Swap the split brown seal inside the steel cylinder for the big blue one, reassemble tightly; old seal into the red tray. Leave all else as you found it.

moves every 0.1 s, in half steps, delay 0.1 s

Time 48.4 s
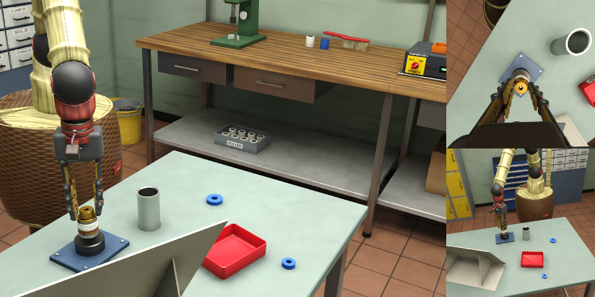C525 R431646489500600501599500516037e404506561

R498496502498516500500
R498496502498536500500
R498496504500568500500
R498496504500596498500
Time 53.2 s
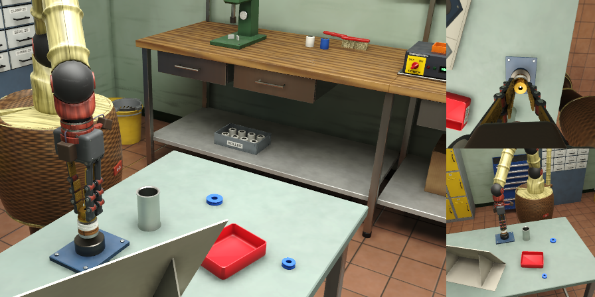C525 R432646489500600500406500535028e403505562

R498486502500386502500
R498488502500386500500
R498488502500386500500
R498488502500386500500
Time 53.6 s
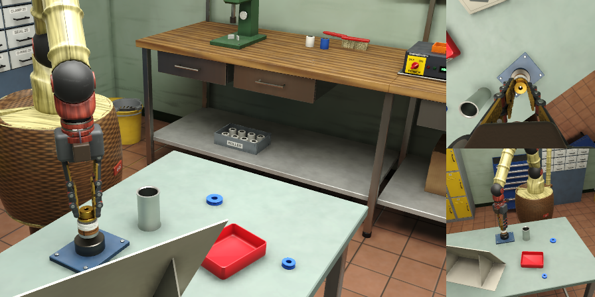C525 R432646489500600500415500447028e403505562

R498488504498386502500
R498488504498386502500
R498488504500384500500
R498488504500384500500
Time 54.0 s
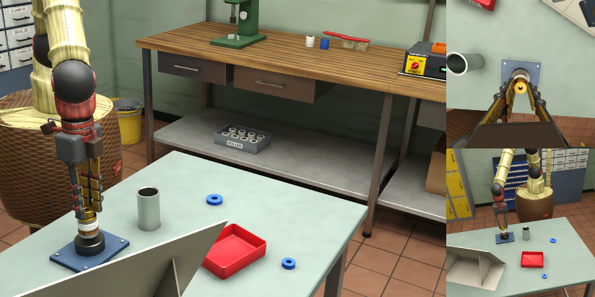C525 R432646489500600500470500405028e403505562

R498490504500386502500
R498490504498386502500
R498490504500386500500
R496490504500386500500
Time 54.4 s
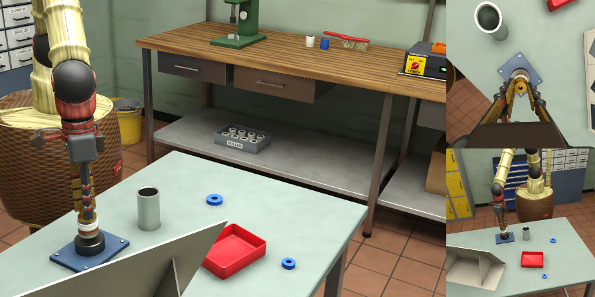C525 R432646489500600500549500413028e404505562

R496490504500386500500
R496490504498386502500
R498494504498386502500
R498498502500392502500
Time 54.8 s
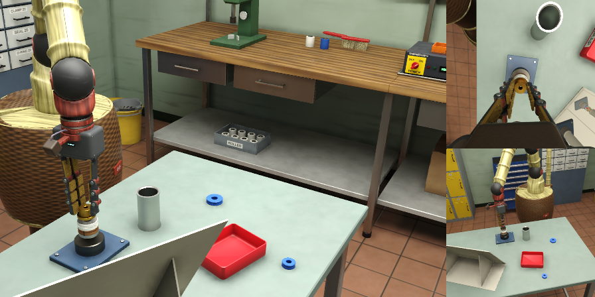C525 R432645489500600499599500485028e403505563

R498500502502430500500
hold
R498498504500496500500
hold
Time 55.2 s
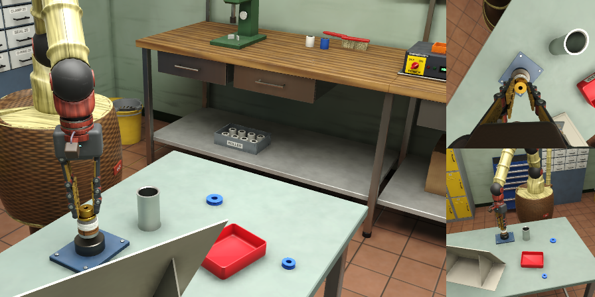C525 R432645489500600501599499516028e403505562

R498492504498504500500
R498476504500522500500
R502460500500546500500
R527470484500576500500
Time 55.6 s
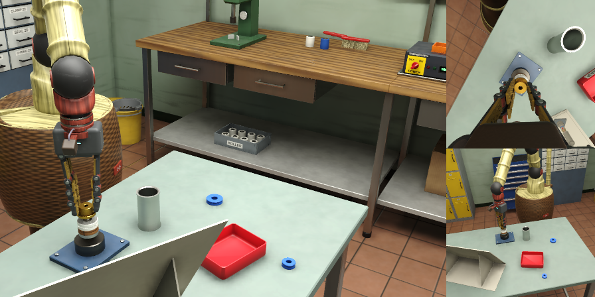C525 R432641489500600500600500500028e403503564

R556496470500600500500
R575534461502610500500
R575558457500612498500
R562576464498614498500
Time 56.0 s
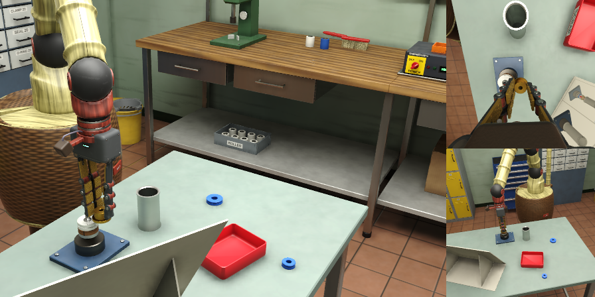C525 R443645482499600501580501441028e408508558

R548582473496614498500
R531582484498614498500
R516576493498610498500
R506556498498590498500
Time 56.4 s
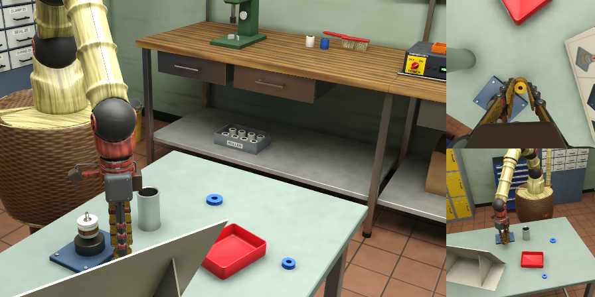C525 R453664476499600501504501400028e418524546

R500534502498566498514
R498512502498536498500
R498502504500514500500
hold
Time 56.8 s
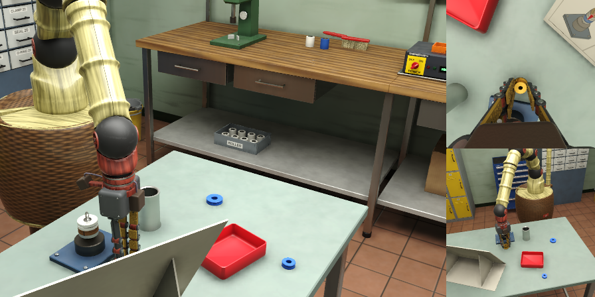C525 R453669476500600500473500404030e419527545

hold
hold
hold
hold
R496472504500504500516
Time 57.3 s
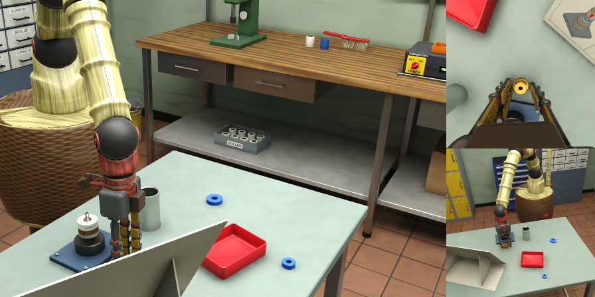C525 R453669476500600500473500404042e419527544

R492446505500508500500
R475420514498512500500
R454410529500516500500
R437408538500518500500
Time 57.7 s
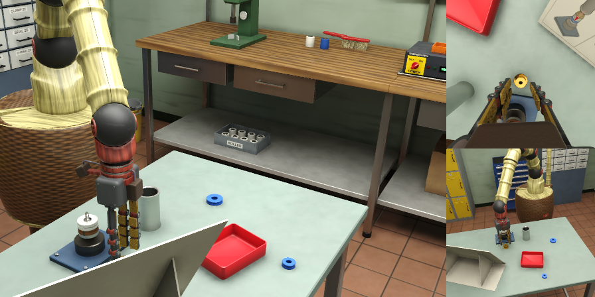C525 R450659478500600500467500406052e414517551

R427416543500518500500
R423434547502518500500
R425454543502518500500
R450504529502518500500
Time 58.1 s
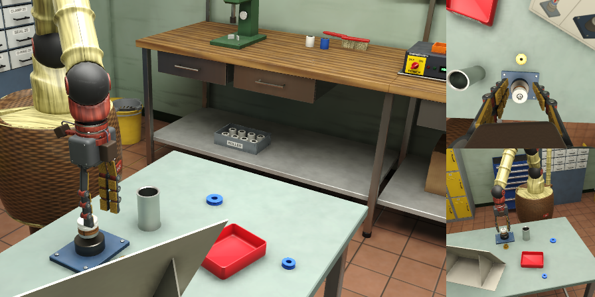C525 R438644485501600499456499410058e406507560

R477548513502518502475
R496562504502516502500
R500540500500510502500
R498514504500506500500
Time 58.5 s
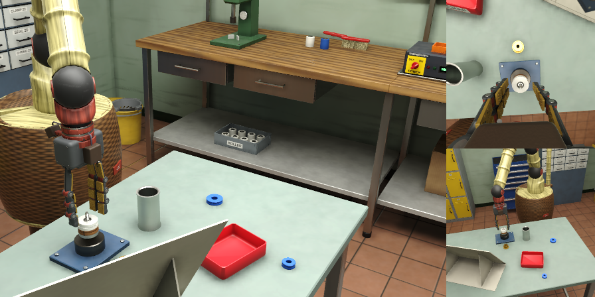C525 R432652488500600500445500417058e405509559

hold
hold
hold
hold
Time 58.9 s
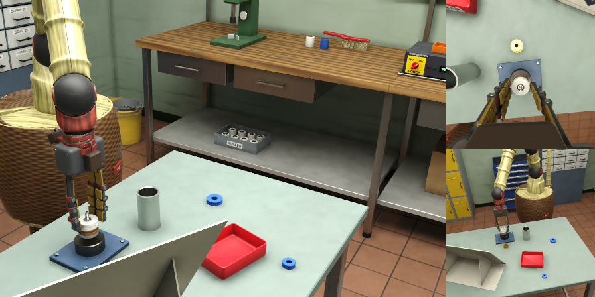C525 R431653489500600500443500418043e405509559

hold
hold
R500476502
R500454504
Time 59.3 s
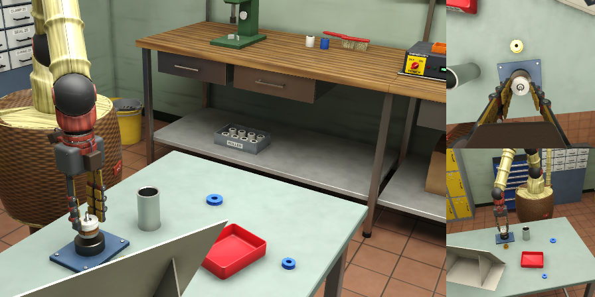C525 R431653489500600500443500418042e405509559

R497432510
R495434522
R489474551
R483524577
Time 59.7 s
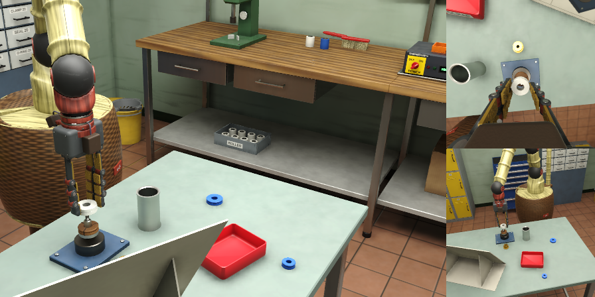C525 R431641491500600500443500418042e402502567

R480560593
R480566589
R480570587
R481570583
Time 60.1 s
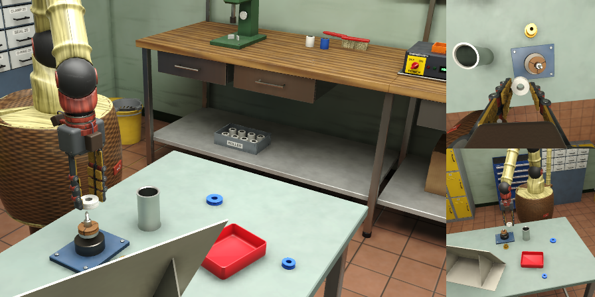C525 R427653509500600500443500418042e402502571

R486572567
R491568548
R494552524
R497532510500500500513
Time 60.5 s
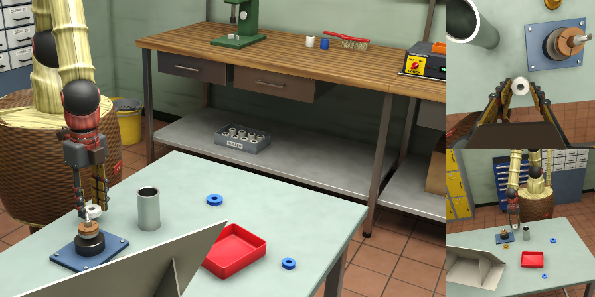C525 R425666521500600500443500418042e404506569

R498514502
hold
hold
hold
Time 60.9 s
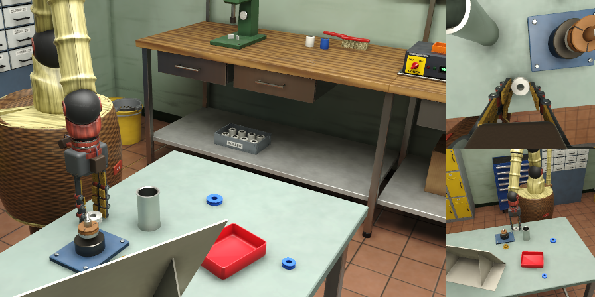C525 R425671522500600500443500418046e405509566

hold
hold
hold
R498472502498500498503
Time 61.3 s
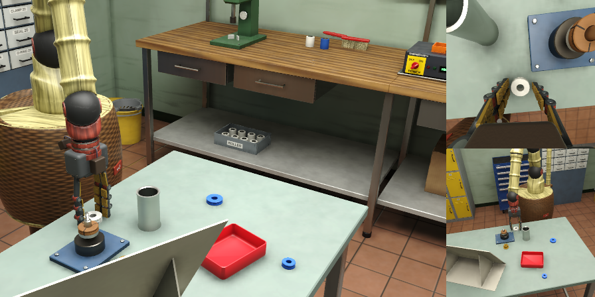C525 R425671522500600500443500418055e405509566

R500448496
R504422474500500500500
R507416450
R515416425
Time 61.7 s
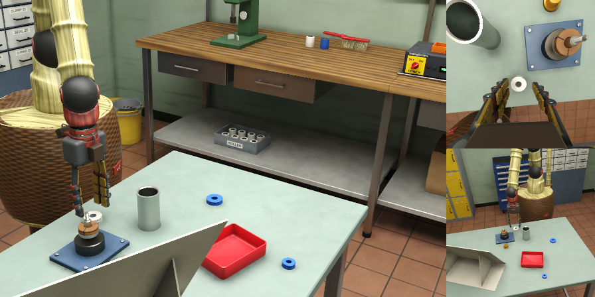C525 R426658517500600500443500418058e402502572

R518424413
R518428409
R516436413
R515464423
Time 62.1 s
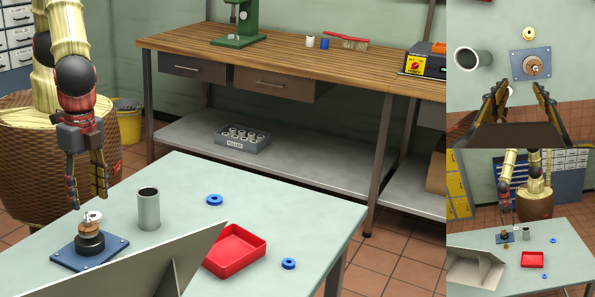C525 R430644498500600501443501418058e402501568

R512502435
R509542460
R503564486498500500475
R498558504
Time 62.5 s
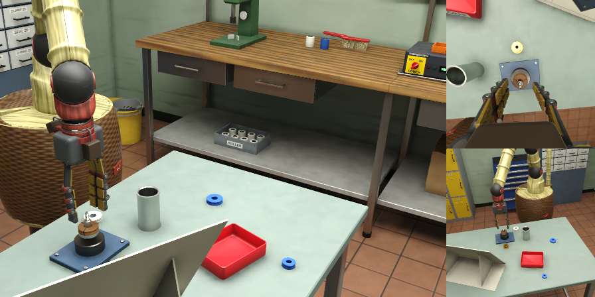C525 R432650488500600501443501418058e405508559

R498536506
R498514504
hold
hold
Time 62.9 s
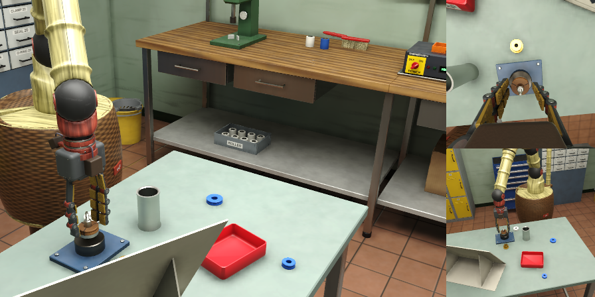C525 R431656489500600500443500418051e405510557

hold
hold
hold
R498476504
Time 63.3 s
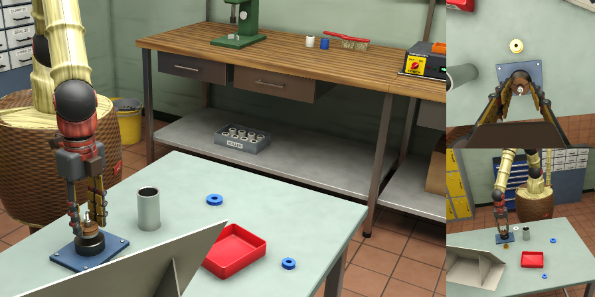C525 R431656489500600500443500418043e405510557

R498452504
R500428502
R504422504
R536434502
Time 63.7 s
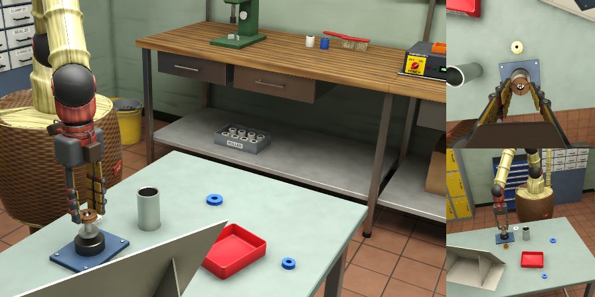C525 R432644489500600500443500418042e403505563

R574456501
R604488501
R614510499
R612520501
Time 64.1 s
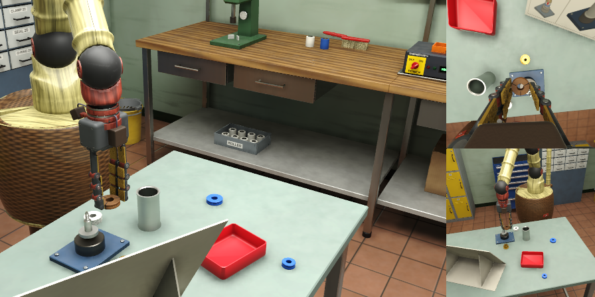C525 R451640488499600500443500418042e412507562

R610518501
R610518503
R610518503
R612520503
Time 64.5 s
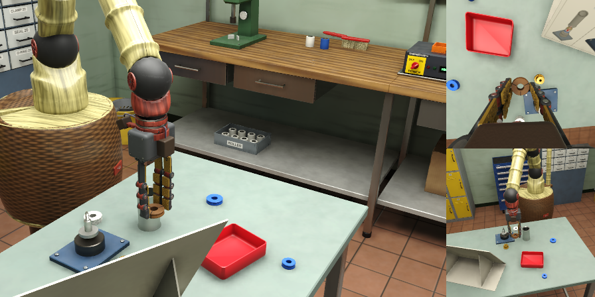C525 R471644488499600500443500418042e421512560

R612520501
R612520501
R610522501
R598528502
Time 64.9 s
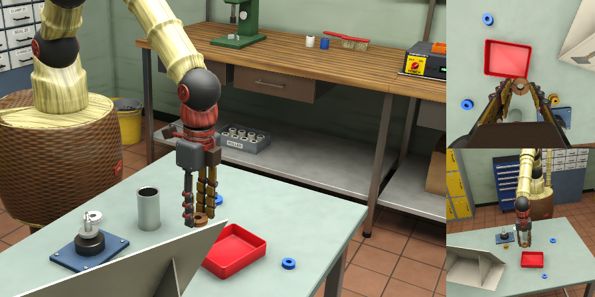C525 R494649488499600500443500418042e435522557

R578536503
R548534501
R520528501
R502514500
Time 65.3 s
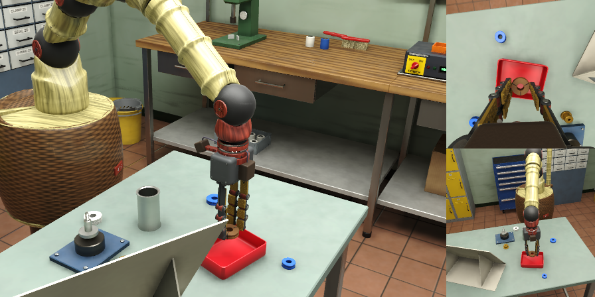C525 R509657488499600500443500418042e446534554

hold
hold
hold
R500512502
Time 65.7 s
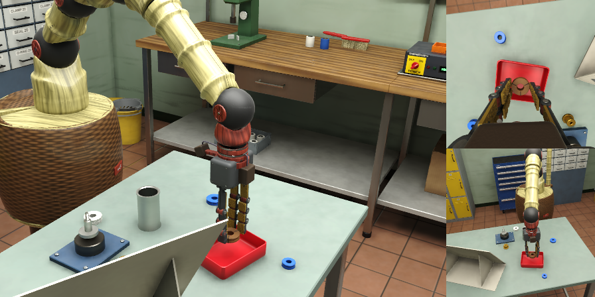C525 R509658488500600500443500418042e446535554

R500528502
R498544504500500498500
R498548502
R496536502
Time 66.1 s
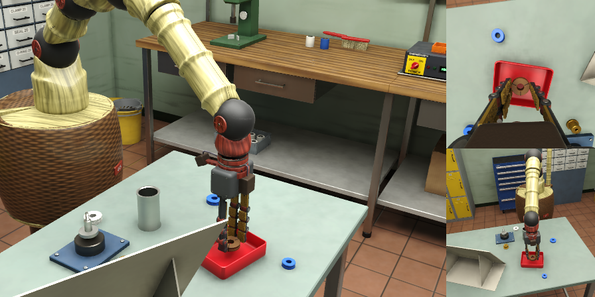C525 R509665488500600500443500418042e447538552

R498520502498500500510
R498506502498500500508
R498500504500500500500
hold
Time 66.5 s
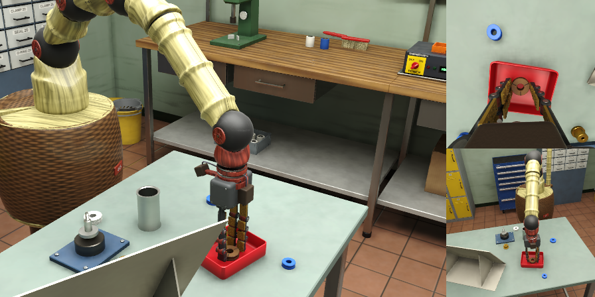C525 R509670488500600500443500418042e448541551

hold
hold
hold
hold
R498474502500500500507
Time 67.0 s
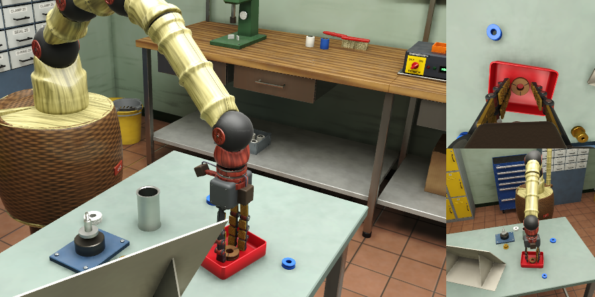C525 R509670488500600500443500418051e448541551

R497450508
R496430528
R490432555
R487452583
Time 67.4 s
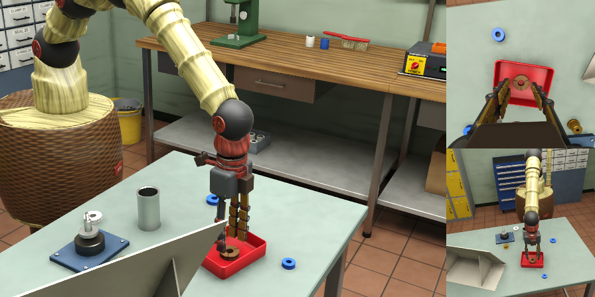C525 R509662490500600500443500418051e446535554

R483480603
R483500613
R485504613
R483504613
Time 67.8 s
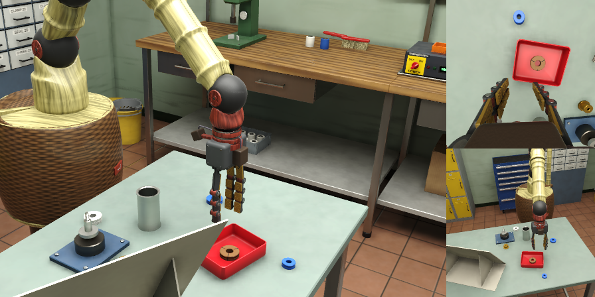C525 R506657509500600499443500418058e443523565

R481502613
R481502613
R483504611
R486514597
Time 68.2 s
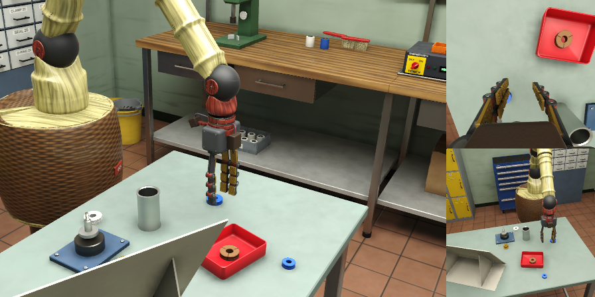C525 R503658532500600499443500418058e441515577

R487524579
R491528550
R496524524
R500512506
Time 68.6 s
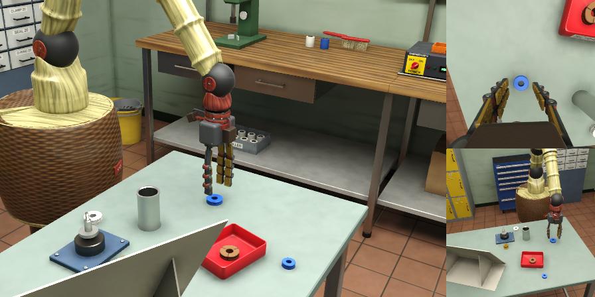C525 R500663548500600499443499418058e441513584

R498502502
hold
hold
R494510498
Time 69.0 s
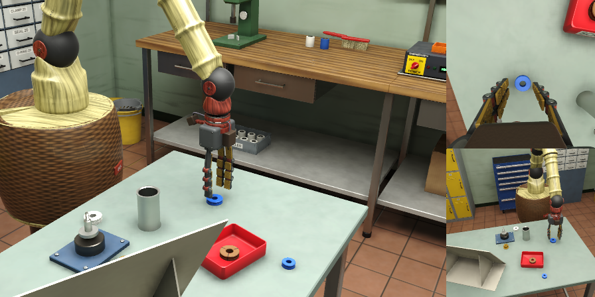C525 R500665549500600500443500418058e442514584

R490524493500500500475
R490530495
R496524498
hold
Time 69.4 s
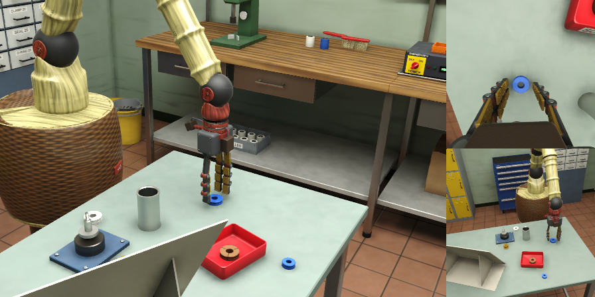C525 R499670548500600500443500418058e444518582

R498502502
hold
hold
hold
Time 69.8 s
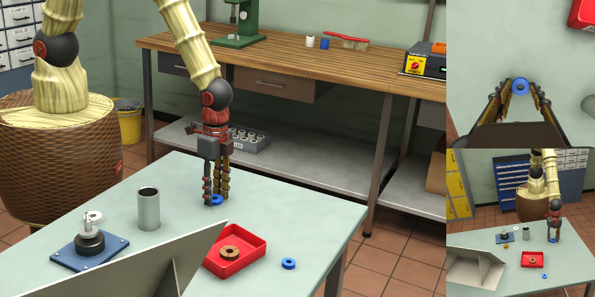C525 R499671548500600500443500418043e444518582

hold
hold
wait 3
R496472500
R492444495
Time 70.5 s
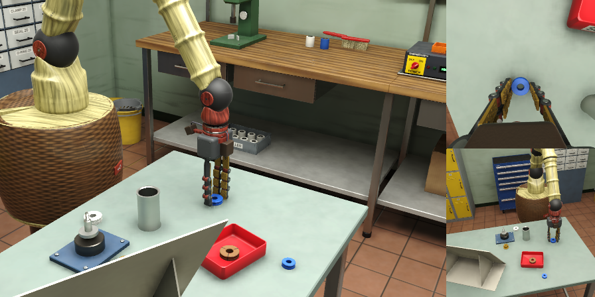C525 R499671548500600500443500418042e444518582

R477414482
R456406467
R439412450
R426432435
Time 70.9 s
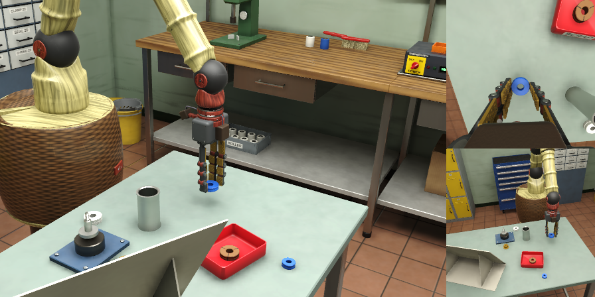C525 R495657544501600500443500418042e435509584

R417454426
R413466422
R409472422
R407476422
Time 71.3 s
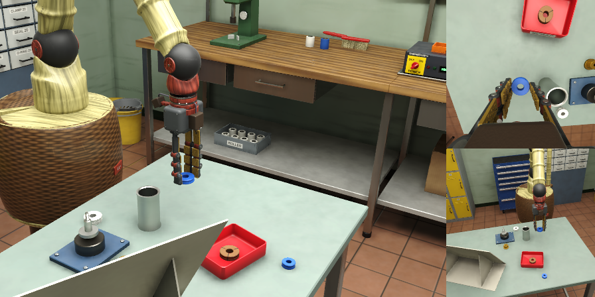C525 R477645528501600501443501418042e421502580

R407480422
R407480422
R407480422
R407478422
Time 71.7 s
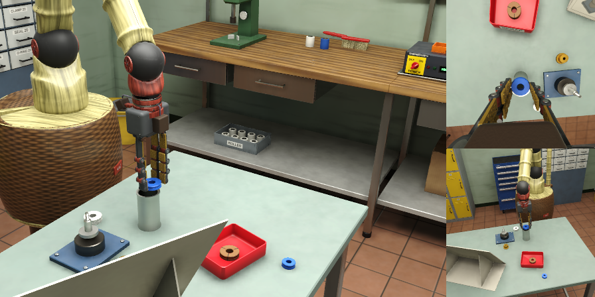C525 R458642512501600501443501418042e412501575

R407480422
R409482424
R417492428
R426504439
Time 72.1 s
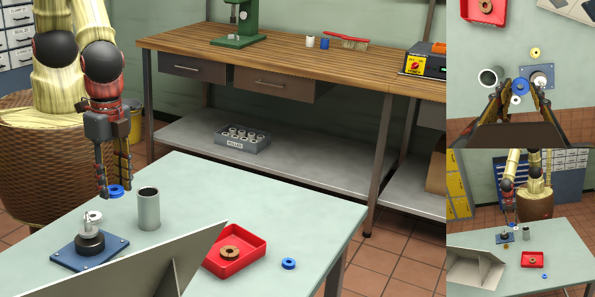C525 R442638498501600501443501418042e406501570

R450516461
R475522482
R492514495
hold
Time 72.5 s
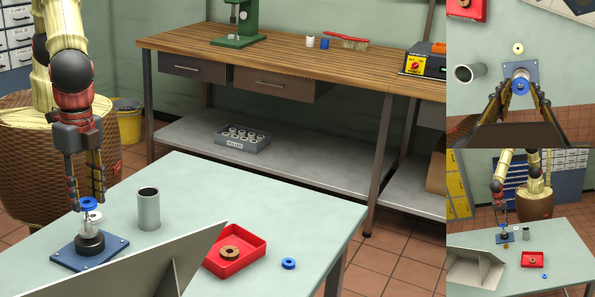C525 R432642489500600501443501418042e403504564

R498496502
hold
hold
hold
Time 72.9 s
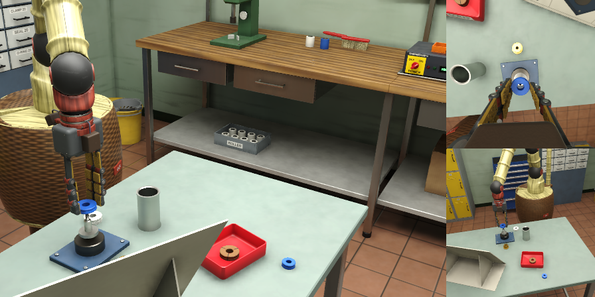C525 R431642489500600500443500418042e403504564

R500510502
R500522504
R500534504
R500536502
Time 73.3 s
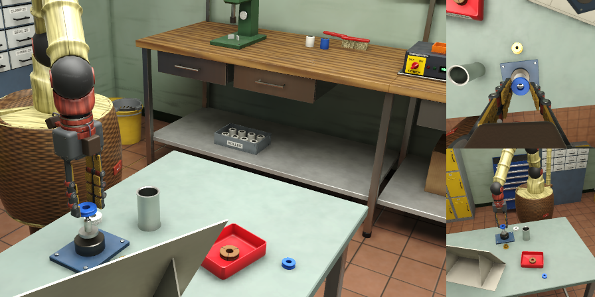C525 R432646489500600500443500418042e404506561

R498538502
R498536502
R498538502
R498542502498500500511
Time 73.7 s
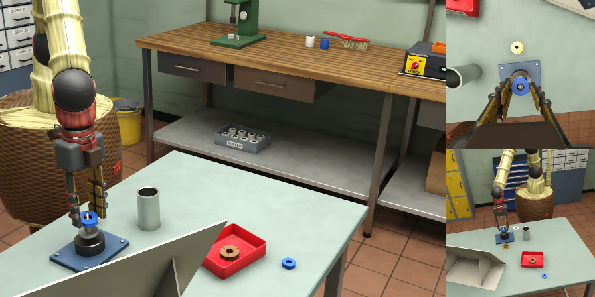C525 R432652489500600500443501418043e405510558

R498520502
R498500502
hold
hold
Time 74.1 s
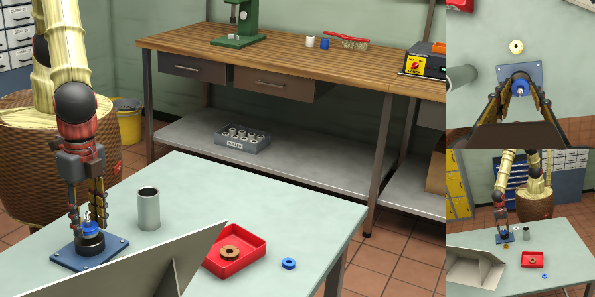C525 R432657488501600500443500418046e405511557

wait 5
R498496504
hold
hold
hold
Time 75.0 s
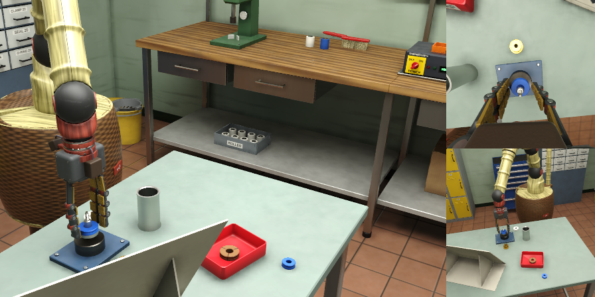C525 R432657489501600500443500418054e405511557

R500476504500500500504
R500454504
R498426504
R495418512
R489446541
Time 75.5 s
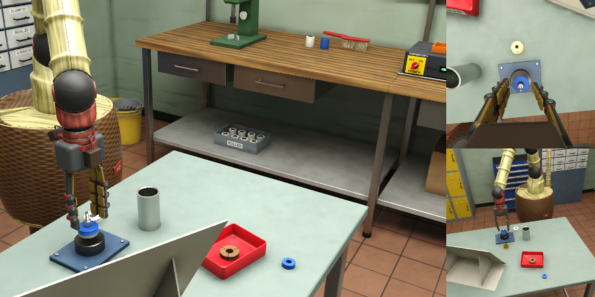C525 R432649489500600500443500418054e404507561

R483492575
R482532591
R482546591
R480554589
